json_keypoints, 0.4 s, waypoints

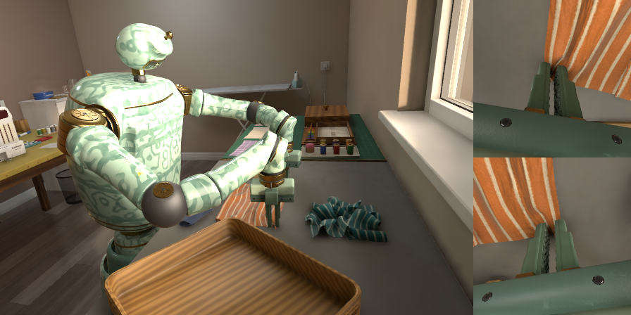R 545 -99 14, -2 3 -100, 99 16 -1, 9. L 527 141 14, -2 -3 -100, -100 0 2, 7. Base. Camera 718 -804 454, -33 89 -33, 94 32 -8
{"right": {"points": [547.1, -102.0, 133.6, 531.0, -100.8, 13.9, 559.2, -96.2, 13.5]}, "left": {"points": [529.5, 143.5, 133.7, 513.5, 140.5, 14.0, 540.4, 140.6, 13.4]}, "base": [0.0, 0.0, 0.000]}

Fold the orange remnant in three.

{"right": {"points": [543.8, -102.4, 130.0, 529.5, -101.2, 10.2, 554.8, -97.0, 10.0]}, "left": {"points": [526.8, 144.1, 131.1, 512.5, 141.0, 11.4, 536.4, 141.0, 10.9]}, "base": [0.0, 0.1, 0.000]}
